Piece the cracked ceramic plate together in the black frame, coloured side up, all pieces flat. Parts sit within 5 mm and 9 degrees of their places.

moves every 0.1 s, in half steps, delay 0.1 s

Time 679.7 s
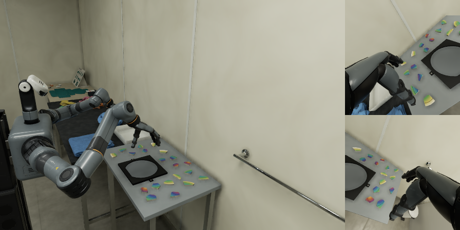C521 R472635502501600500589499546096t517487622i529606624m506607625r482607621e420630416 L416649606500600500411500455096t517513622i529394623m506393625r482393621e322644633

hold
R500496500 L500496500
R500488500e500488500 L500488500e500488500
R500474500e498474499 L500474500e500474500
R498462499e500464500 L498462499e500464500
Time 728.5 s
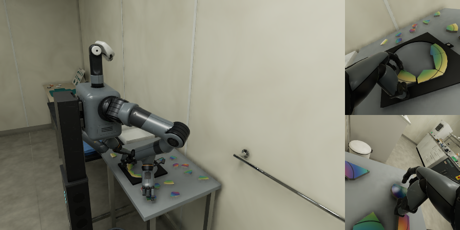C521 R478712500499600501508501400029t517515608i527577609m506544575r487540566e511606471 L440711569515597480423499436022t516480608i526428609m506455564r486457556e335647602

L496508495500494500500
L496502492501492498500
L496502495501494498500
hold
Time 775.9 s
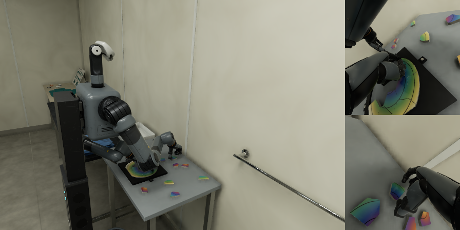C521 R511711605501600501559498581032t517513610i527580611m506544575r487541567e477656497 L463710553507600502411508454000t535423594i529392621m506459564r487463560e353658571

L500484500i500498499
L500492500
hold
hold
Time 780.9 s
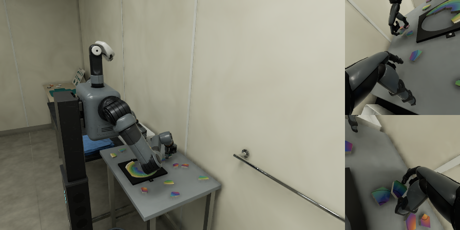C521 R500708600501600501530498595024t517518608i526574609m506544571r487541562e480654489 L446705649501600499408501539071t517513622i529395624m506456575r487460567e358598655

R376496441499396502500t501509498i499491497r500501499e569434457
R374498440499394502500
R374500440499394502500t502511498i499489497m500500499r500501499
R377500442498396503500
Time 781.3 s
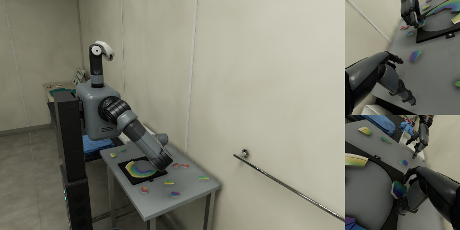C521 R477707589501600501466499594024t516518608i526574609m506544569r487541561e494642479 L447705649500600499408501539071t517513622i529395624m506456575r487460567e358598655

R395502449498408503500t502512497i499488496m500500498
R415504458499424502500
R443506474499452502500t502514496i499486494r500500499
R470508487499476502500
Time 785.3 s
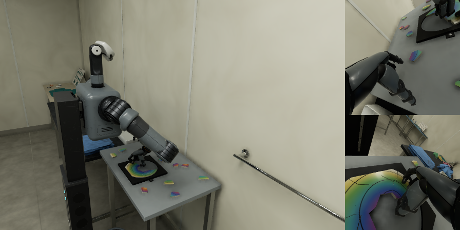C521 R450713575497600503410496544029t516515608i527577610m506545564r486543557e500636487 L446705649500600499408501539071t517513622i529395624m506456575r487460567e358598655

R506480502500502500500t501499500i500501500m500500506r500498506
R518482502500506500500m500499507r500498507
R545484504500518500500m500500506r500499506
R577486508500530500500m500500505r500499504
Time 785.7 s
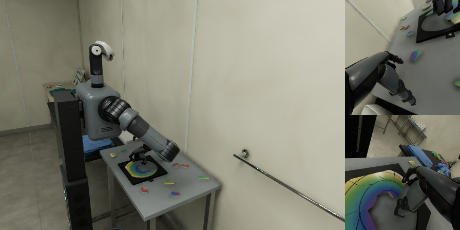C521 R452709576497600503412496547031t517514609i527579610m506544571r487541563e501635486 L446705649500600499408501539071t517513622i529395624m506456575r487460567e358598655

R603492511498542499500
R624496513498550499500
R633498514498552499500
R633500514498552499500
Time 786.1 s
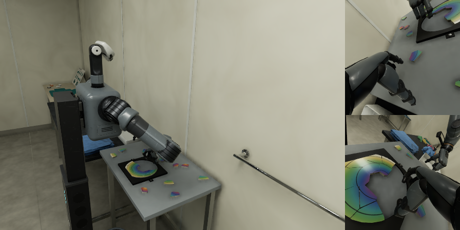C521 R476707578498600502432497573031t517514609i527579610m506544575r487540566e503631479 L446705649500600499408501539071t517513622i529395624m506456575r487460567e358598655

R631500515498554499500
R630502514498552499500
R612510512498544499500
R590518509499536497500
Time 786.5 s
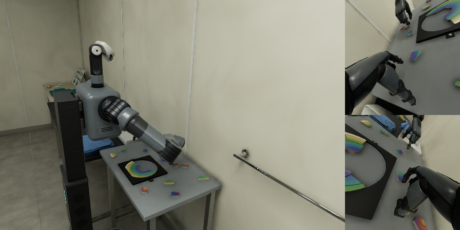C521 R504708581499600501464499593031t517514609i527579610m506544575r487540566e503629476 L446705649500600499408501539071t517513622i529395624m506456575r487460567e358598655

R558522507499524497500
R528522504499512497500
R508512503
R500504500
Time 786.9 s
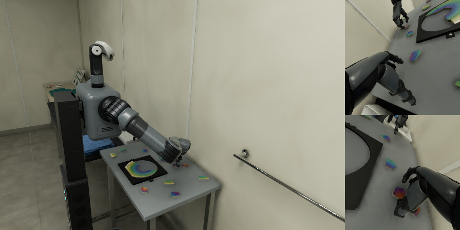C521 R514712582500600501478499598031t517514609i527579610m506544575r487540566e502631479 L447705649500600499408501539071t517513622i529395624m506456575r487460567e358598655

R498500499500500500500
hold
R500500500
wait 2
R499504502
R499508502
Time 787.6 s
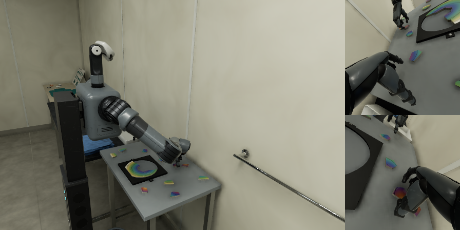C521 R514712582500600500478500598031t517514609i527579610m506544575r487540566e502632479 L446705649500600499408501539071t517513622i529395624m506456575r487460567e358598655

R500512500
R500512500
R497510501
R498508499
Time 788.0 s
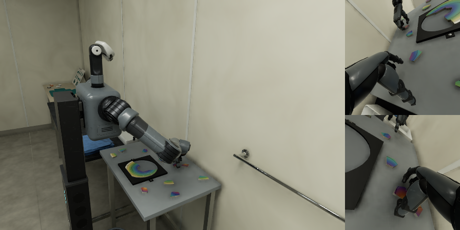C521 R515714583500600500478500598031t517514609i527579610m506544575r487540566e502632480 L446705649500600499408501539071t517513622i529395624m506456575r487460567e358598655

hold
R500502500
hold
hold
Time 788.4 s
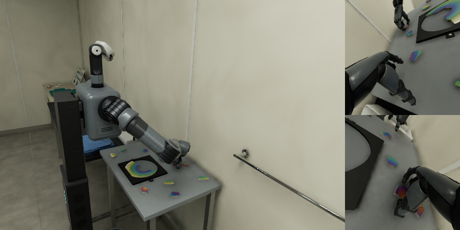C521 R514716583500600500478500598031t517514609i527579610m506544575r487540566e501633480 L446705649500600499408501539071t517513622i529395624m506456575r487460567e358598655

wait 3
R501502498t500505499i499495499 L495500497500506500500t500495501i499510501
L489500491500514500500t500489502i499515501
R499502497 L475500476500532500500t500488501i499514498
Rt500504500i499495500 L461502457500554500500t500488498i499512491
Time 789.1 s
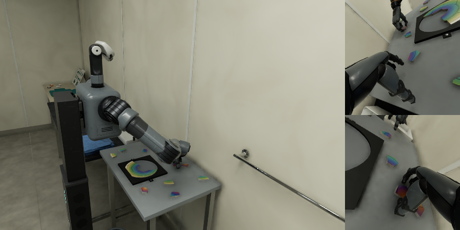C521 R514716583500600500478500598028t517516608i527576609m506544575r487540566e501633480 L446705648500600499409501541064t517510623i528402625m506456575r487460567e358598655

Ri499495500 L446502440500576500500t500488492i499513485
R500500500t500503500i499495500 L437502429500592500500t500487486i499511488
Rt500503500i499495500 L432502426500598500500t500489486i500503493
Ri499495500 L428504424499598502500t500494495i500499500
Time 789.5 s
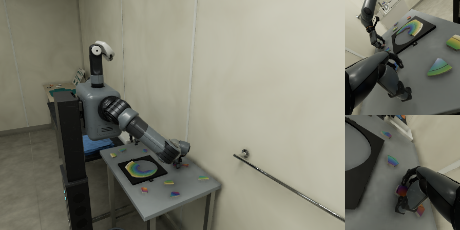C521 R514716582500600500478500598019t517521608i526570609m506544575r487540566e501633480 L435705637501600500443500582034t517490616i527423611m506456575r487460567e357598655

Rt500503500i499495500 L428504424499600502500t500496500i500506498m500500499r500500499
Rt500501499i500498499 L428504424499600502500t500500498i500501499m500500501r500500501e517518504
Rt501503498i500496497m500500498r500500499 L428506424501600503500t500498498i500502498m500500501r500500499
Rt501506498i500493497m500500497r500500498 L432508429502596501500t500492496i499505498m500500498r500500498
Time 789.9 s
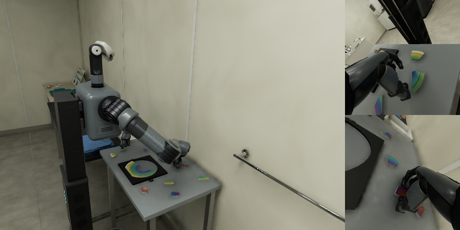C521 R514716582500600500478500598016t517522608i526566610m506544575r487540566e501633480 L419706621501600499512501599026t518483610i526426609m506456574r487460566e358602655

Rt501506498m500500497r500500497 L441514437502584501500t500500499i500500501m500500499r500500501
Rt501507498i500491497m500500497 L452522449502568501500t500502500i500498501m500500501r500500501
Rr500501498 L469526467499544502500m500500501
Rt501508497i499490496m500500498r500501498 L483522482499522502500m500500501
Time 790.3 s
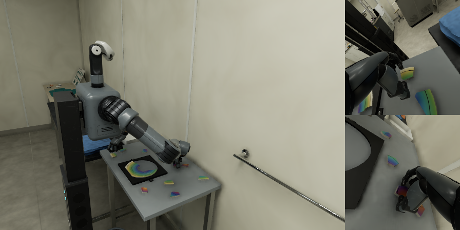C521 R514716582500600501478500598016t517523608i526567610m506544571r487540563e501633480 L407709608501600500567500574024t518482607i526426609m506456574r487460567e362609655

L493514493500508500500
R500500500t502509497i499489495m500500498r500500498
R500492500 L500500500
R498482499t502510496i499488494
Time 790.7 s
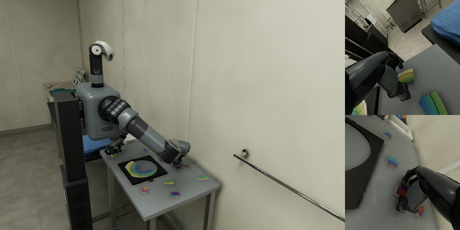C521 R514716582500600500478500598015t516523608i526567610m506544569r487541561e501633480 L404712605501600499575500567026t518483608i527425609m506456575r487460567e363613654

R494476498500496500500
R484472494500490500500t502512496i499487494m500500499r500501499
R462470489500478500500
R436470481500462500500t503513495i499486493m500500499
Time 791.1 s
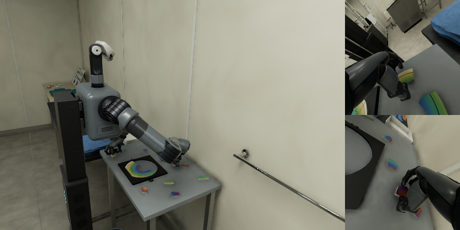C521 R513711582500600500475500597015t516524608i526566610m506544568r487541560e502631478 L404712605500600499574500567026t518483608i527425609m506456575r487460567e363613654

R408480472500448500500
R391490466500438500500t504514494i499485492m500500499r500500499e511482495
R383496463499432502500
R383498463499432502500t504515494i499484492m500500499
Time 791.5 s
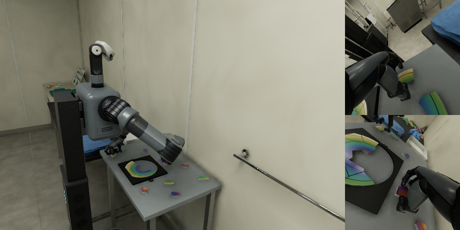C521 R498707577501600501448500586015t515524608i526566610m506544567r487542560e504627475 L404712605500600499574500567026t518483608i527425609m506456575r487460567e363613654

R382500465499432502500t504516493i499483491r500501499
R385502464499434502500
R401504468499442502500t505517493i499482490m500501499
R418508475499454502500
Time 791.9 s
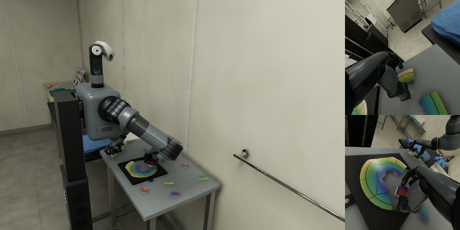C521 R470707569500600501411500546015t516524608i526566610m506544566r487543558e504628478 L404712605500600499574500567026t518483608i527425609m506456575r487460567e362613654

R448510485499470502500t505518492i499481489m500500498r500500499
R474508492499484502500
R492506497
hold
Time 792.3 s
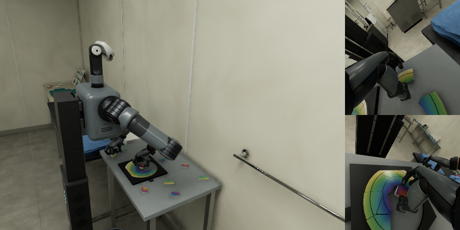C521 R458709565500600500403499522015t516524609i526566610m506545564r486543557e504630483 L404712605501600499574500567026t518483608i527425609m506456575r487460567e362613654

hold
hold
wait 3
R498502499501502498500 L500504500
R497504498501506498500 L497506501
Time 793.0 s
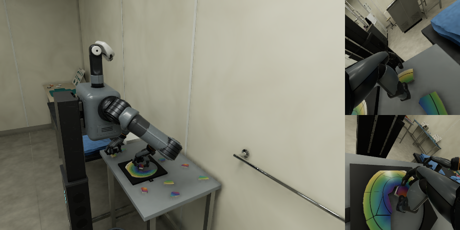C521 R458709565499600500402499522015t516524609i526566610m506544564r486543557e504630483 L404712605501600499574500567026t518483608i527425609m506456575r487460567e363613654

R495506497500506500500 L497510501500502500500
R497510498500504500500 L498510499
R497512501 L500510500
R497510501 L500508500
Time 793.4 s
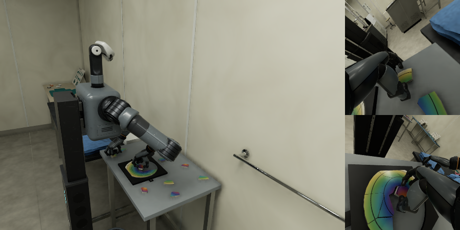C521 R457710564500600500403500525015t516524609i526566610m506544564r486543557e503631482 L404714606501600499575500566026t518483608i527425609m506456575r487460567e363614654

R498508499
R497506498
R494504498
R492502497
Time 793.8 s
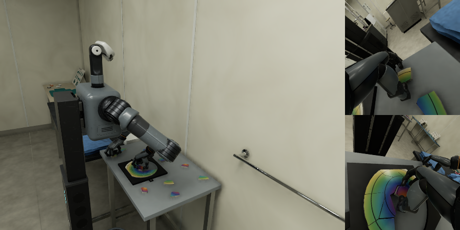C521 R457713564500600500403500526015t516524609i526566610m506544564r486543557e502632482 L404715605500600499575500566026t518483608i527425609m506456575r487460567e363615654

hold
hold
R500500500
hold
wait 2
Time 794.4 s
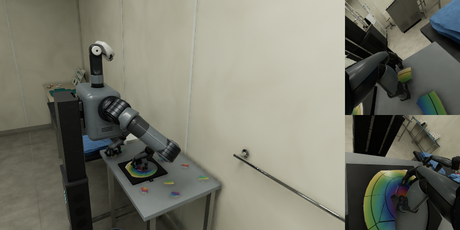C521 R456713564500600501403500526016t516524609i526566610m506545564r486543557e502632482 L404715605501600499575500566026t518483608i527425609m506456575r487460567e363615654

Rt505519491m500501500r500500499
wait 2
R500500500t503510496i499490495 Lt500495500i500505500
R499502502t500499500i500499500m500499500r500500501 L500502500500498500500
Ri500501500 Li500505500
Rt500498500i500502500 Lt500497500i500505500
Rt500497500i500503500 Lt500499499i500503499m500500499
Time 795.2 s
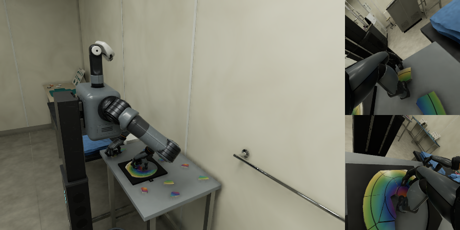C521 R455713564500600501403500526016t516523609i526566610m506545564r486543557e502632482 L404715605500600499574500567020t517479608i526429609m506456575r487460567e363615653

R500498500t500497500i500504500 Lt500498499m500500498r500500498
R500492500t501497499i501508500m500500504r500499503 Lt500496499i499504499m500500497
R503484499i501506500m500499507r500499505 Lr500500498
R507480500500504500500i500503500m500499507r500499505 Li500505499r500500498
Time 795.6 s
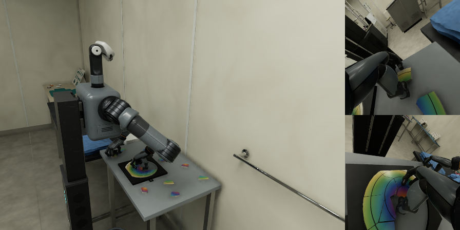C521 R455713564500600501403500526022t516520608i526571609m506544565r487542558e502632482 L404715605500600499574500567020t517479608i526430609m506456573r487460565e363615654

R517480504500510500500i500499500m500500506r500499505 Lt501495498i500506498m500500499
R543480512500526500500t500501500m500501504r500499504 Lm500500498
R572482519500544500500m500501503r500499503
R600490523500560500500m500500502r500500502e504478464 Lt501493498i500507497r500499499
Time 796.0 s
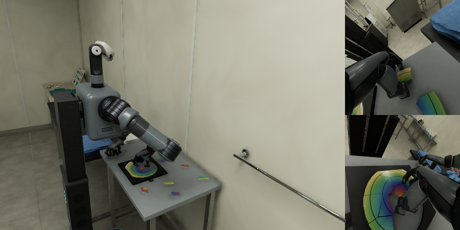C521 R460708565500600501406500535023t517519608i526573609m506544573r487541564e503630479 L404715605501600499574500567020t517479608i526430609m506456571r487460563e363615654

R618496528500570500500r500500501 L500500500
R628498532500574500500r500500501 L500492500t501492498i499509497m500500499r500499498
R630500531500576500500 L500484500500502500500
R629502533501578498500 L504478498500506500500t502490497i499510496m500500498
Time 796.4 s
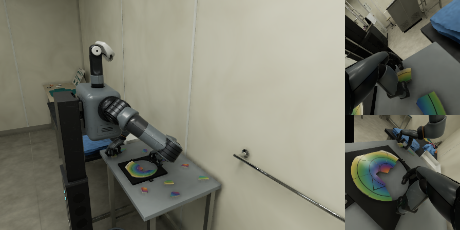C521 R484707571500600500434500575022t517520608i526573609m506544575r487540566e503627473 L404715605500600499574500567019t517479608i526430609m506456570r487459562e363615654

R628502532501578498500 L513474494500512500500
R626502531501576498500 L533472486500532500500t502488496i499512495r500500499
R624504530501574498500 L553472478500556500500
R609512527501566498500 L573480469502576501500
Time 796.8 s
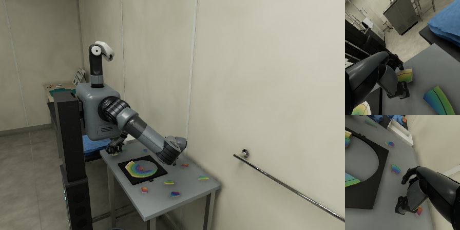C521 R511707578500600500484500599022t517520608i526573609m506544575r487540567e501630472 L407709604501600499582500558019t516479608i526430609m506456568r487458561e366615654

R589522521501554498500 L589490463502590501500t503487496i499513495m500500499r500500499e635566482
R556528513501534498500 L595496458500598500500e654552470
R527526506501518498500 L595498458500600500500t504485495i499514493m500499498r500500499e675510468
R508514503 L593498458500598500500e687468461
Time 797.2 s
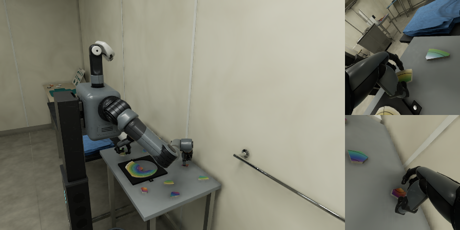C521 R530711582499600501522499597022t517520608i526573609m506544575r487540567e498637478 L425707597500600499600500498019t516479608i526430610m506456567r487458560e392627651

L590500462501594498500t504484495i499516493r500499499e677444447
L580502467501582498500e641446440
R497502501 L564506473500566500500t504483494i499517492m500500499r500499499e600458444
L540508483500542500500t504482493r500500499
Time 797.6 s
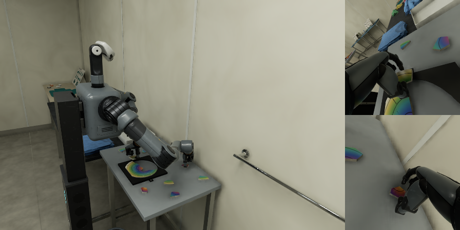C521 R532712583500600501525499597022t517520608i526573609m506544575r487540567e497638479 L444707589499600500575501434020t516479609i526431610m506455566r487458559e428619640

L519508493499522497500
L506504499498508499500t504481493i499518491m500500499r500500499
hold
hold
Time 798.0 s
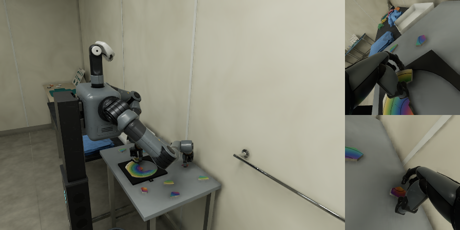C521 R531712583500600501525499597022t517520608i526573609m506544575r487540567e497638479 L449709586499600500560501420019t516479609i526431610m506455565r487458558e435616634

Lt505480492i499519490m500500499r500500499
hold
hold
hold
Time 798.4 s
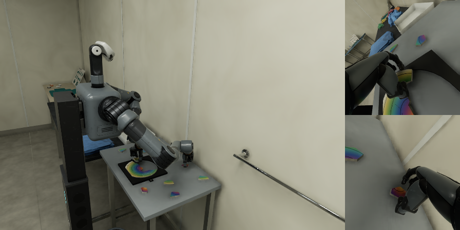C521 R531713583500600501525499597022t517520608i526573609m506544575r487540567e497638479 L449709586499600500560501420019t516479609i526431610m506455564r486457557e435616635

R500502500 L498500499502500497500
R500506500500502500500 L498502499504498491500
R500510500 L498502499507494486500
R500512500 L497504501511492481500
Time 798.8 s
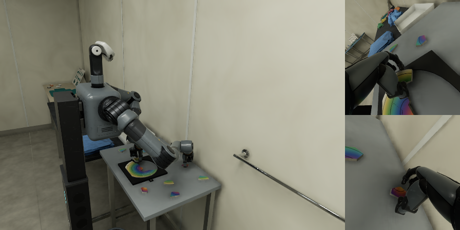C521 R532713583500600501526499597022t517520608i526573609m506544575r487540567e497639479 L449709586502600501560500420019t516479609i526431610m506455564r486457556e435617634

R500510500 L497506501509492482500
R500508500 L497510501505496489500
L500512500502498497500
L500512500
